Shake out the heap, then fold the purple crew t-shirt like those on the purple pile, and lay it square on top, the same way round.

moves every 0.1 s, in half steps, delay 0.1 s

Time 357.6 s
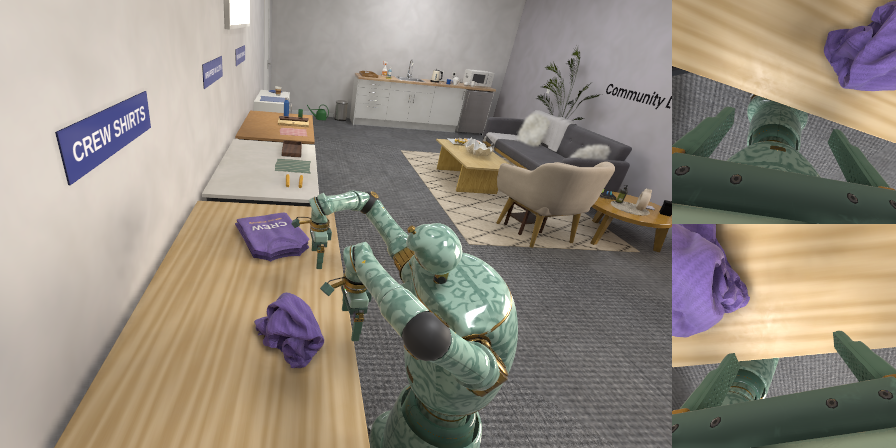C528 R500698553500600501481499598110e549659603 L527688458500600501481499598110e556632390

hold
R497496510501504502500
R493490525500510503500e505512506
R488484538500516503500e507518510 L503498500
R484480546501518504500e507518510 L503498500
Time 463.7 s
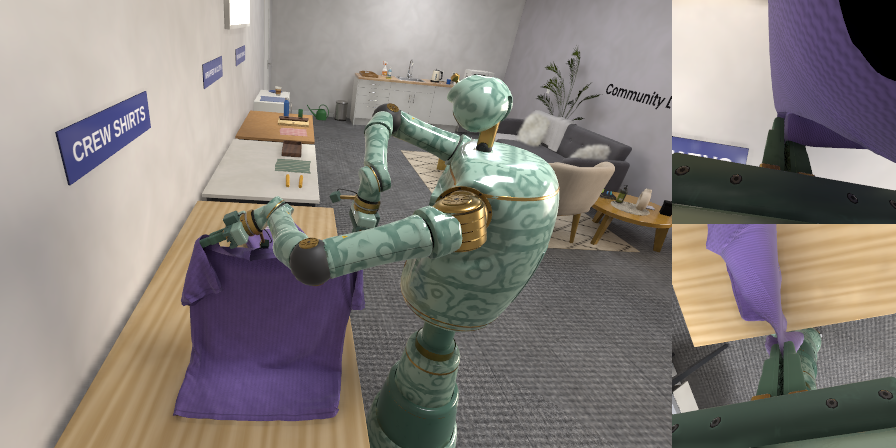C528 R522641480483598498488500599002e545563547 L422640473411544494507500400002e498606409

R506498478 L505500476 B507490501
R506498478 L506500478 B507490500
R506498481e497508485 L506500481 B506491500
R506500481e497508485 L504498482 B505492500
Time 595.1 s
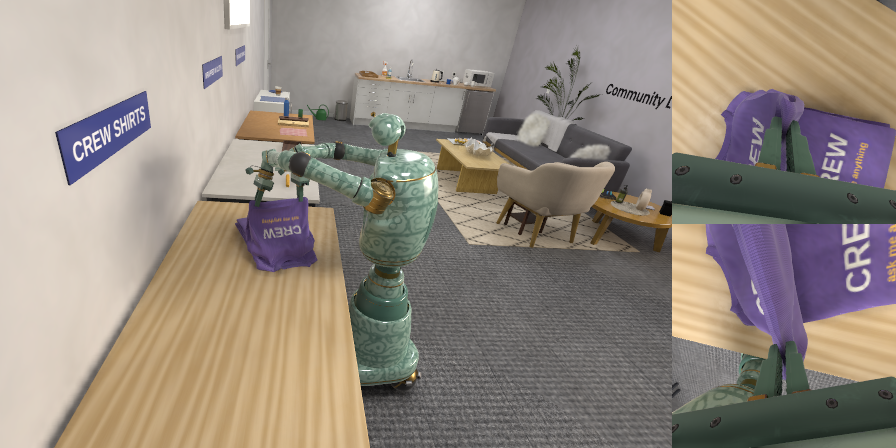C528 R476692665508599485456517588006e518646728 L429692642476592470456517588007e480623598

R506500457500498500500 L508498453 B508485494
R507500458499498498500 L509500454 B508485494
R507498455 L508498453500498500500 B508485494
R504498455500498500500 L507500451 B508484494
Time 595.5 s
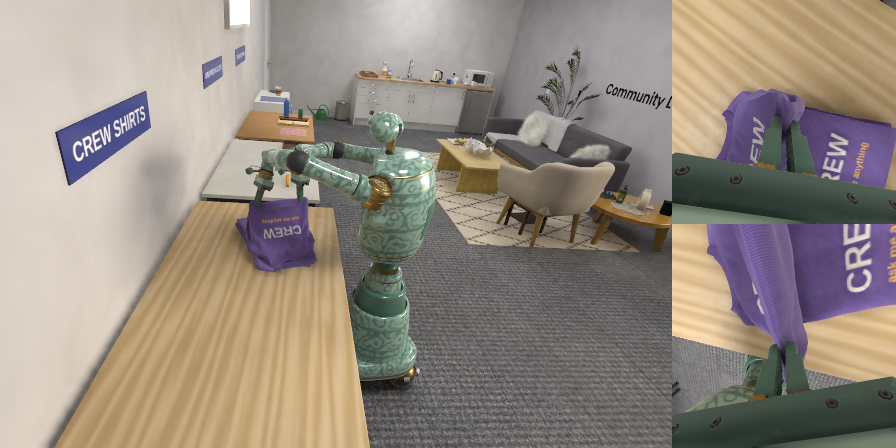C528 R476692665508598485456518588006e516645729 L429692642476592470456517588007e477621597

R504498458501498502500 L508500453500496500500 B508485495
R505498459500496500500 L507498455 B508485495
R505498459 L506498457 B507486494
R506498461 L507500458499498498500 B507486494
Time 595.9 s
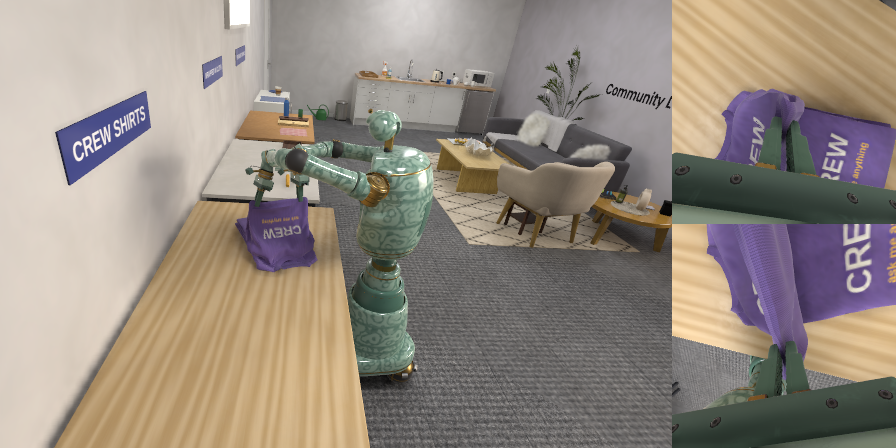C528 R476692665509598485455517588006e514645730 L429691642476593471455516588007e476619597

R506500464498498501500 L508500460 B507487495
R506500464 L506498461498498501500 B507487496
R504498465500498500500 L505498462498498501500 B506488496
R504498468 L507498465500496500500 B506489496
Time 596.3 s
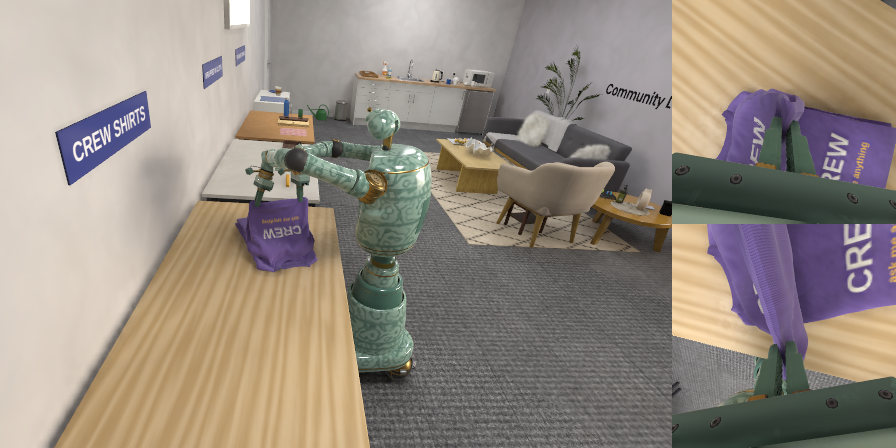C528 R476692665508598484456518588006e514645731 L429691642476592470456517588007e475619597

R503498470500498500500 L507498468 B505490496
R504498475 L505500472e506496481 B505491496
R504498478 L504500475e507494483 B504492497
R503498480 L504498478 B504493497
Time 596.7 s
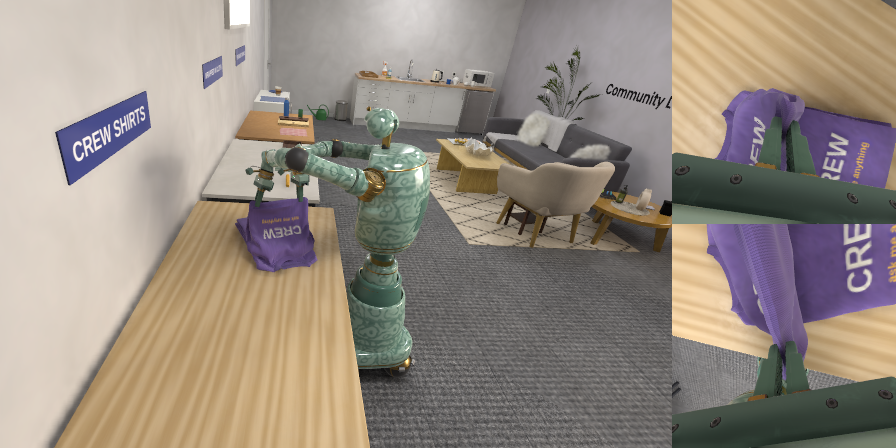C528 R476692665509598485456517588006e514644731 L429692642476592470456517588007e476618597

R504498482498498501500 L504498482 B503494498
R504498485 L504498485499498498500 B503495498
R501500492 L502500489 B502496499
R501500494
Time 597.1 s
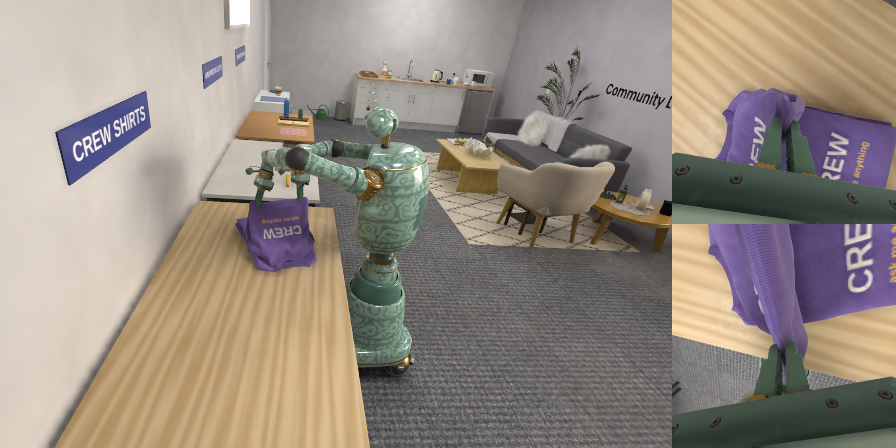C528 R476692665508598484456518588006e514644731 L429691642477593470456517588007e476618598

L502500496
hold
L502498499
hold
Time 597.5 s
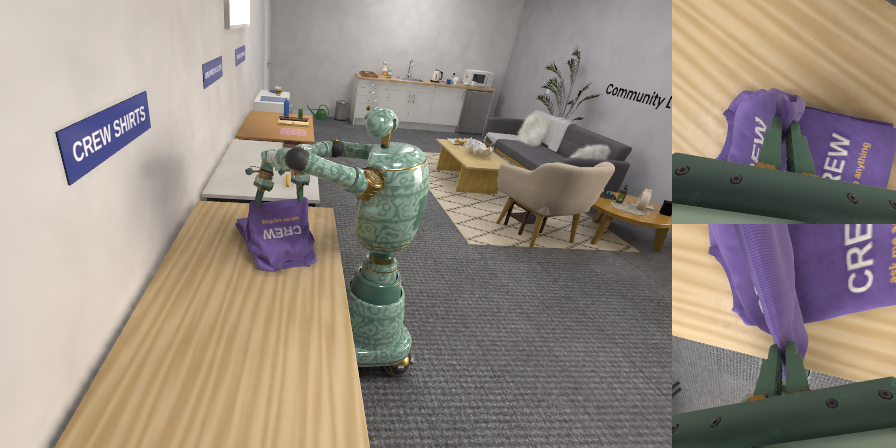C528 R476692665508598484456518588006e514644731 L429692642477593470456517588007e476618598

hold
hold
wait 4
Re498502501 L502496499e500502497
Re497504502 Le500506497
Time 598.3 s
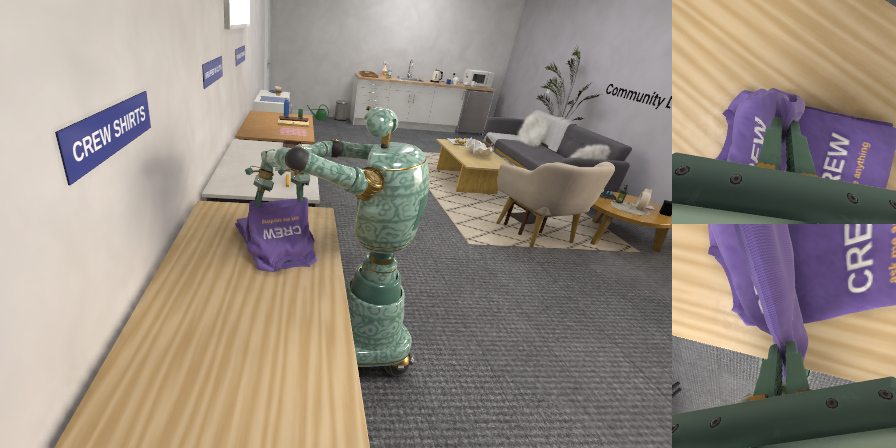C528 R476692665508598484456518588006e514644731 L429692642477592470456518588007e476618598

R503496500e495506504 Le500508497
Re492508503 Le502510496
Re492510503 Le502514496
Re492512503 Le501516494
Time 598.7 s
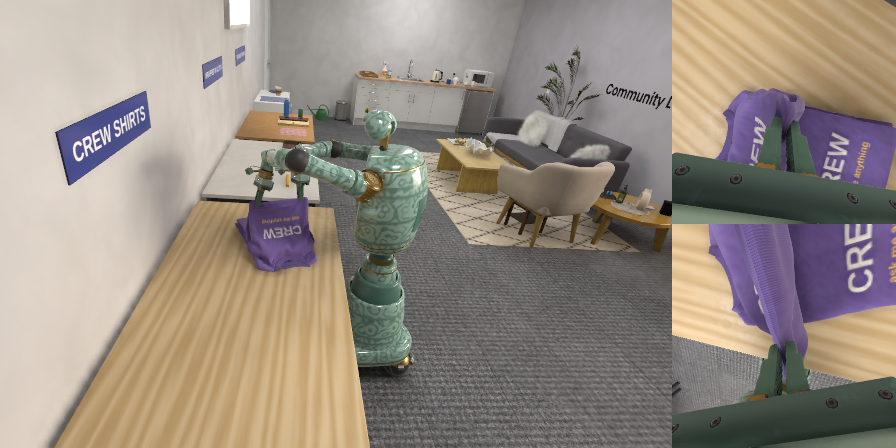C528 R476691665508598484455518588006e513646732 L429691642477592470456517588007e476620597

Re492510503 L501496502e501516494
Re491510501 Le502518496
Re490512503 Le502520496
Re490514503 Le502522496
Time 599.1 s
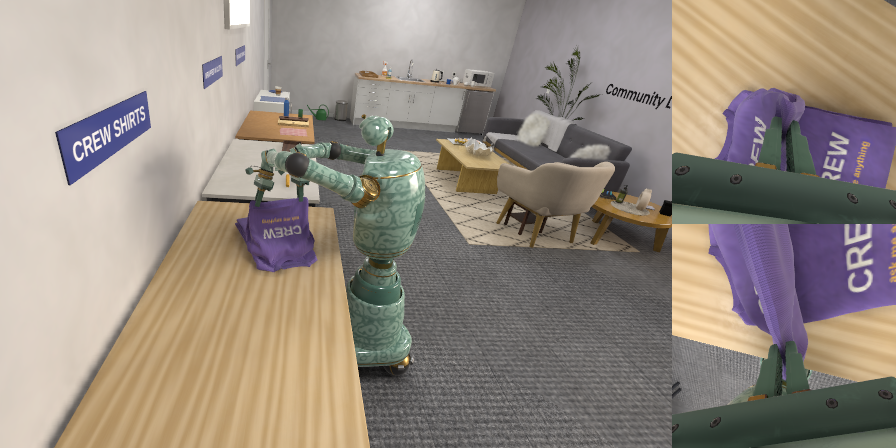C528 R476691665508598484456518588006e511648733 L429691642477593470456517588007e476624596

Re490516503 Le502522496
R503498500e491516501 Le502522496
R503500500e491514501 Le500520497
Re493512500 Le502518499
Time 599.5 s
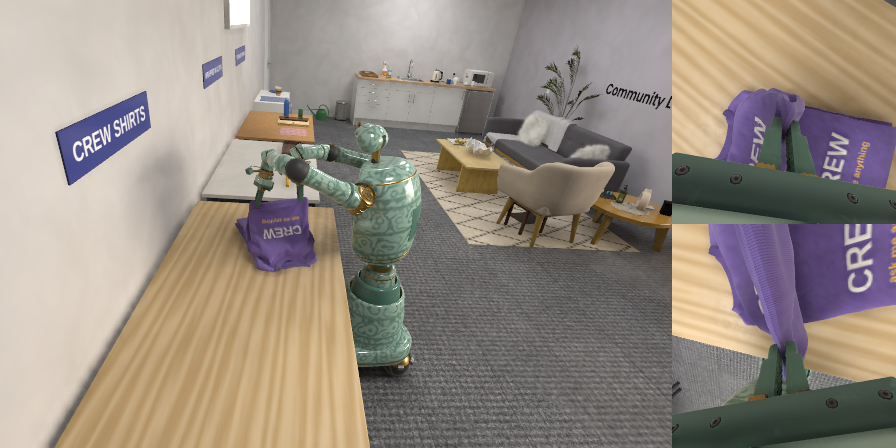C528 R476691665508598484456518588006e509651734 L429691642477592470456517588007e476628595

Re493512500 Le502520499
Re492514499 L500500500e502522499
R501500502e492514499 L500500500e502522499
R501500502502500499500e492514499 Le502522499
